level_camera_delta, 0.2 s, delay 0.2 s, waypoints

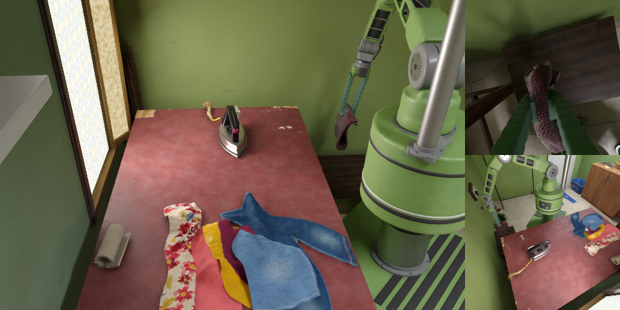R 509 888 1757, -16 99 1, 99 16 -7, 13. Camera 1638, 0 54 84, 100 1 0

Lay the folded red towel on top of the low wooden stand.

R490530500500500500494
